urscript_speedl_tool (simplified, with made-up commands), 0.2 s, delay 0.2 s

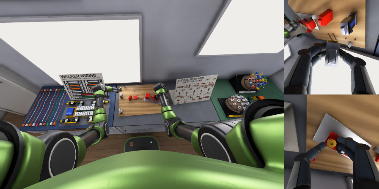R 202 890 470, -1 100 -1, -91 -2 -41, 29, tips 0 -24 145, 12 22 146, -12 23 147. L -240 825 515, 71 63 31, -70 56 45, 13, tips 0 15 145, 12 -15 146, -12 -15 146. Base. Camera 1703, 0 87 49, 100 0 0

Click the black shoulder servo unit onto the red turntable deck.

right: speedl(in_tool([-0.001, -0.004, -0.004, 0.01, 0.01, -1.42]), a=5)
right: rq_move(196)
right: set_thumb([0.000, 0.000, 0.000])
right: set_index([0.000, 0.000, 0.000])
right: set_middle([0.000, 0.000, 0.000])
left: speedl(in_tool([0.000, 0.000, 0.000, 0.00, 0.00, 0.00]), a=5)
left: rq_move(254)
left: set_thumb([0.000, 0.000, 0.000])
left: set_index([0.000, 0.000, 0.000])
left: set_middle([0.000, 0.000, 0.000])
set_base([0.000, 0.000, 0.00])
